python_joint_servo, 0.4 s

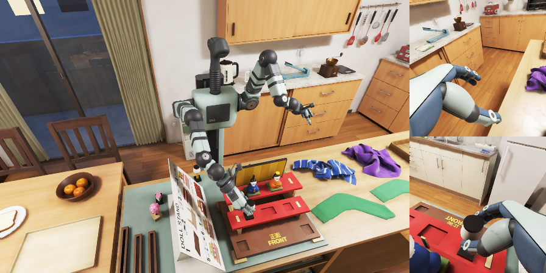R joints 116 -8 -7 51 -35 -13 46, 711 -10 178, 0 62 -78, 100 0 0, 33, tips 12 16 105, 20 62 106, 5 61 105, -9 36 47. L joints 168 7 -12 131 62 -21 114, 304 499 261, 35 53 -77, 83 -55 0, 66, tips 13 0 105, 20 -78 105, 5 -79 105, -9 -34 55. Torso joints 671. Base. Camera 1170 -266 942, -77 13 -62, 19 98 -3
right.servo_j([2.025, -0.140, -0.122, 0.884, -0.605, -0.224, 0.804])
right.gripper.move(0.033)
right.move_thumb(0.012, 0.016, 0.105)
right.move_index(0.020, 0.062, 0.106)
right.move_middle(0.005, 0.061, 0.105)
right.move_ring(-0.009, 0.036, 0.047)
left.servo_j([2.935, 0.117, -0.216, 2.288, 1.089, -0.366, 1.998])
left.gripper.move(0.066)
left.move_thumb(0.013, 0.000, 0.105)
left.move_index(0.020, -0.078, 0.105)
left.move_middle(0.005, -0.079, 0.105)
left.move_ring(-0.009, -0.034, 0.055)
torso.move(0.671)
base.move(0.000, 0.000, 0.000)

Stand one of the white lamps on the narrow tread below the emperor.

right.servo_j([2.022, -0.138, -0.122, 0.882, -0.605, -0.224, 0.802])
right.gripper.move(0.038)
right.move_thumb(0.012, 0.013, 0.104)
right.move_index(0.020, 0.065, 0.106)
right.move_middle(0.005, 0.065, 0.105)
left.move_index(0.020, -0.079, 0.105)
